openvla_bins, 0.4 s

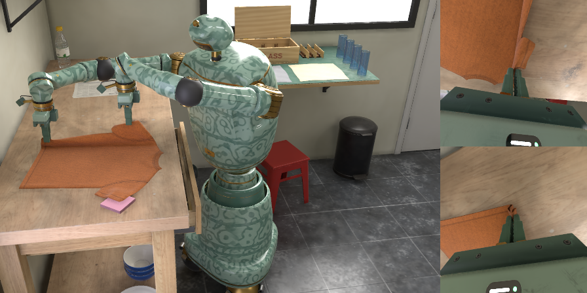R -631 -30 1689, -7 87 49, -4 -49 87, 3. L -331 -93 1678, -1 88 48, -4 -48 88, 4. Base. Camera 1737, 1 -87 -49

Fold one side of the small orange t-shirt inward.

128 132 122 127 125 134 6 129 143 109 128 127 127 0 128 128 128
